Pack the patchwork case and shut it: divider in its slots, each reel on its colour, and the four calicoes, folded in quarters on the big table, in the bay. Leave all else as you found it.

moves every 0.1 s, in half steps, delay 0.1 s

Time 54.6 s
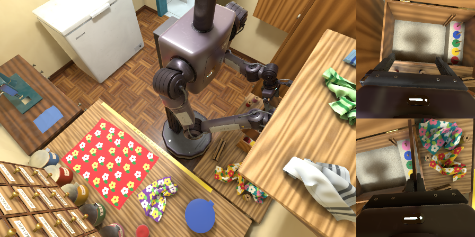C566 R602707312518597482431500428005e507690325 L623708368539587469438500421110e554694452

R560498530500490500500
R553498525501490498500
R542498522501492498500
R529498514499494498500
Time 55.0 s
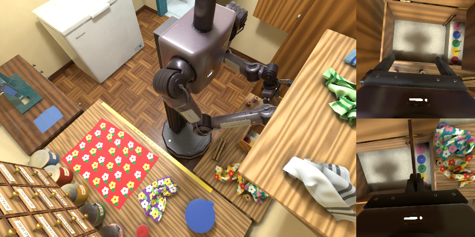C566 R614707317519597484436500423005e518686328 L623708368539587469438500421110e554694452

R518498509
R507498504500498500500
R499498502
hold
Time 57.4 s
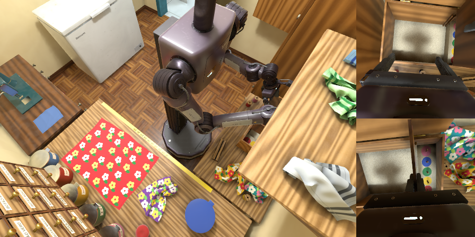C566 R619714319521596484438500421005e520686330 L623708368539587469438500421110e554694452

R496510499
R496510499
R496508499
R498508499
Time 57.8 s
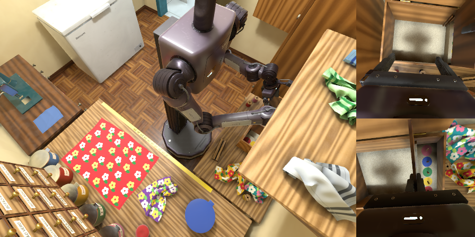C566 R619717319521596484438500421005e519686331 L623708368539587469438500421110e554694452

R498510501
R498508501
R496508499
R496510499
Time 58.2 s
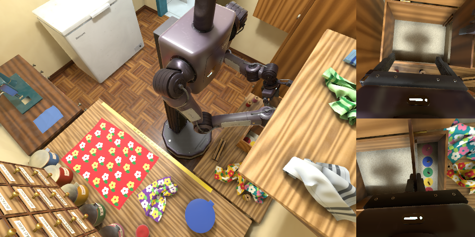C566 R619719319521596484438500421005e519686331 L623708368539587469438500421110e554694452

R496510499
R498508501
R498508501
R498510501
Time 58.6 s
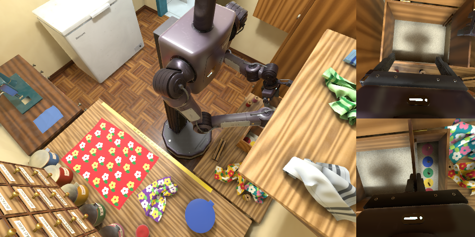C566 R619721319521596484438500421005e519687331 L623708368539587469438500421110e554694452

R496510499
R496508499
R496508499
R498510499
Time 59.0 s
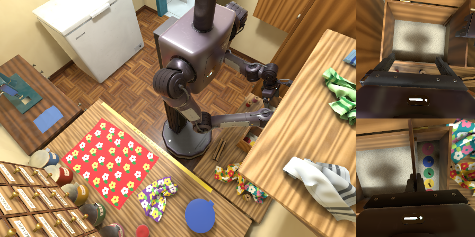C566 R619724319521596484438500421005e518687332 L623708368539587469438500421110e554694452

R498510499
R498508501
R496508501
R496508501
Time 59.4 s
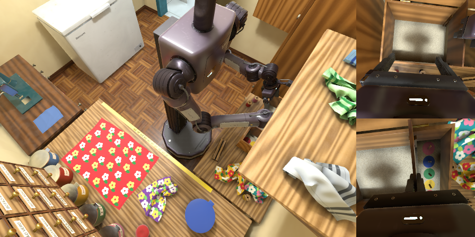C566 R619727319521596484438500421005e518687332 L623708368539587469438500421110e554694452

R496510499
R498510499
R498508501
R498508501
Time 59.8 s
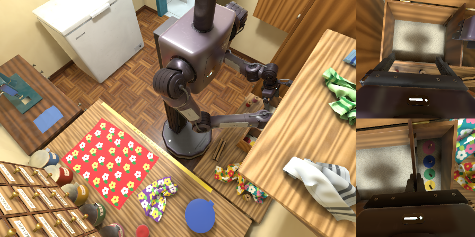C566 R619729319521596484438500421005e517687332 L623708368539587469438500421110e554694452

R496510499
R496510499
R498508499
R498508501
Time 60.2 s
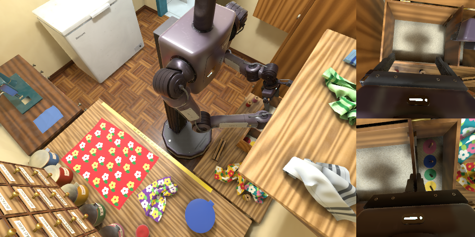C566 R619731319521596484438500421005e517688333 L623708368539587469438500421110e554694452

R496510501
R496510499
hold
R498498501
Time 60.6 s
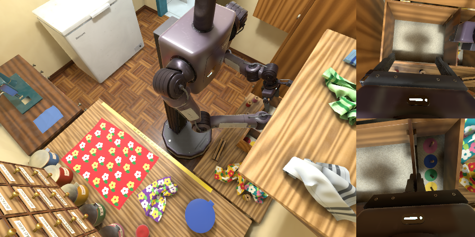C566 R619734319521597484438500421005e517688333 L623708368539587469438500421110e554694452

hold
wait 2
R498502499
R498506499
R496506499
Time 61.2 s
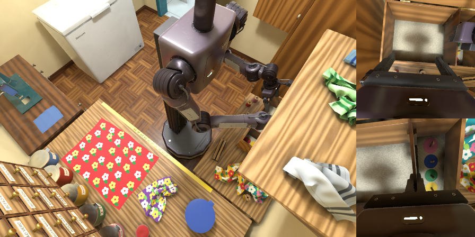C566 R619735319521596484438500421005e517688333 L623708368539587469438500421110e554694452

R496506499
R496506499
R498506501
R498508501
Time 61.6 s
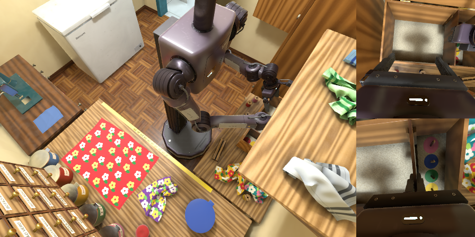C566 R619737319521596484438500421005e517688333 L623708368539587469438500421110e554694452

R498506499
R496506499
R496506499
R496506499498500499500
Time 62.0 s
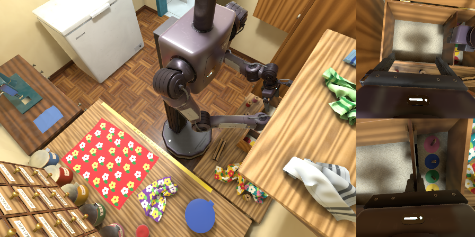C566 R619738319521596484438501421005e517688333 L623708368539587469438500421110e554694452

R498506499
R498508501
R496510499
hold
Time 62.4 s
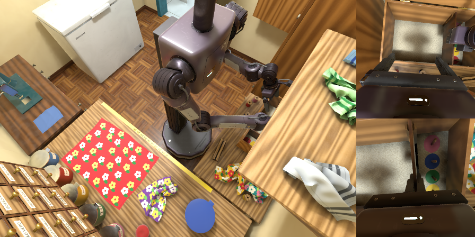C566 R619739319521596484438500421005e517688333 L623708368539587469438500421110e554694452

R498498499
hold
hold
hold
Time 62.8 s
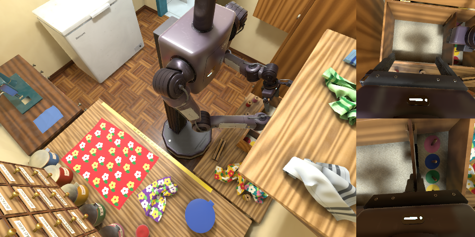C566 R619739319521596484438500421005e517688333 L623708368539587469438500421110e554694451

hold
hold
R496500501500500500517
hold
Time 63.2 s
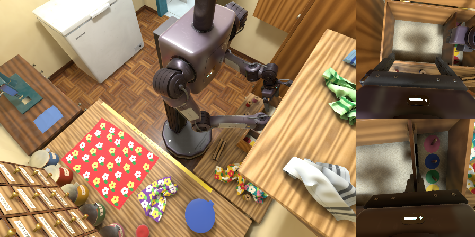C566 R619739319521596484438500421005e517688333 L623708368539587469438500421110e554694452

hold
hold
hold
hold
hold
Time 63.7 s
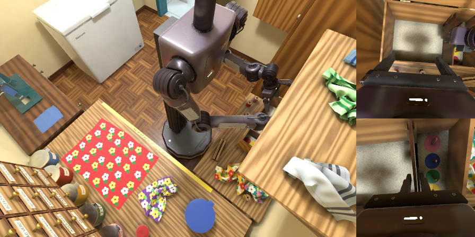C566 R619739319521596484438500421022e517688333 L623708368539587469438500421110e554694452

hold
hold
R498496499
R499486498501500498500 L494502500
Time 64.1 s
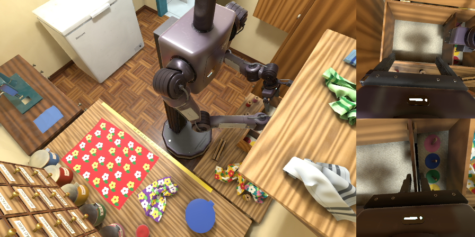C566 R619739319521596483438500421022e517688333 L623708368539587469438500421110e554694452

R501474498 L490504499502500501493
R498462499499500498500 L484508499501500502500
R498452499 L481512501501500502488
R497448497499500498500 L477514502501500502500
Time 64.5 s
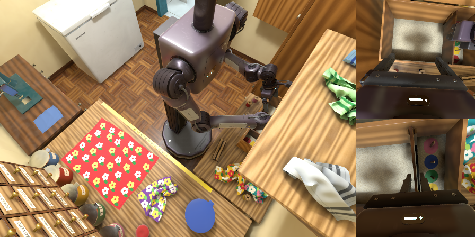C566 R619736319522596484438500421022e517688333 L622709368539587470438500421110e555694453

R495448495499498498504 L477516502503500503482
R490460485497488495500 L477518500503500503500
R486474475498478493506 L475518499503500503476
R482488470498470493500 L473516501503500503500
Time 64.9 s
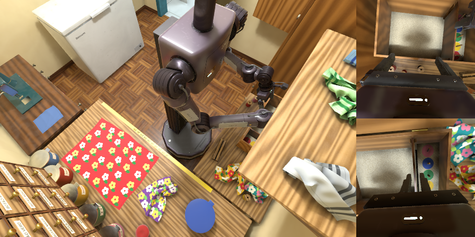C566 R619724318525595483442501419022e515688331 L617713369536589471438500421110e555693456

R478494467498468493509 L475516501501500502484
R477498464498468491500 L475516501501500502500
R478498467498470491500 L475514499503500503500
R485498479497482495500 L487508501
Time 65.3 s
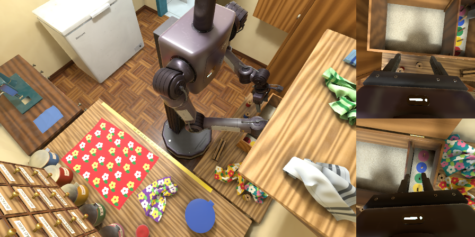C566 R615722310534593489462502407031e509691335 L612718369534590473438500421080e556691460

L496502501
R498500499500498500500 L498500501499500502495
R491500489501488498503e501500502 L490504499
R482498476499476496500e498502514 L481512501501500502500
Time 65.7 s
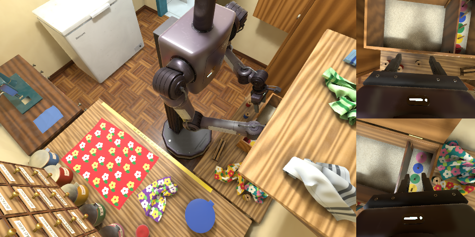C566 R613722308537592491470502405031e508692337 L610719369534590474438500421075e557691460

R483498479499480496500e501500513 L483510501
R492498492e503498497
Re502498486
Re503498482
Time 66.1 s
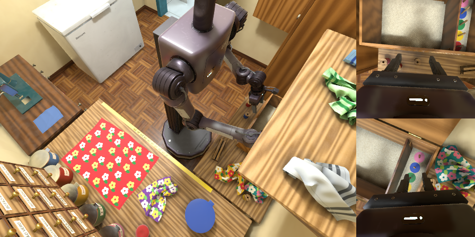C566 R611722304540591495483502401034e507692338 L608721369532591474438500421075e557691461

R494498492499494498500e506498487 L494502500502500501494
R485496479498480493500e510496493 L484510499
R482498476500478494503e513494499 L484512499502500501500
R489498488501488498500e510494494
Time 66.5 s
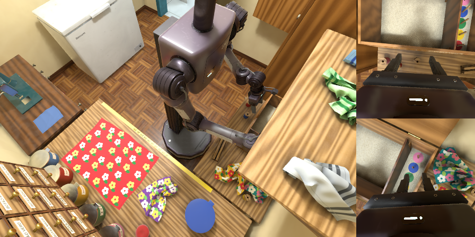C566 R609722301543590497490501401034e508692337 L607722369532591475438500421075e558690462

Re506496485 L496500501
R495500495499494498505 L494504500499500502494
R488502482499480496500e513496491 L487512501501500502500
R480504476500470494500e522490490 L483518501503500503496
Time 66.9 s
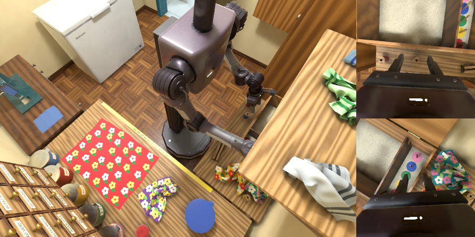C566 R608722300544590499496501400039e509691335 L606723369532592476438500421063e557690462

R481510478499466496500e524488488 L485520500
R484520483499466498503 L485522500501500502496
R487526488501466498500 L489522501
R486530492500466500500 L493522502502500501497
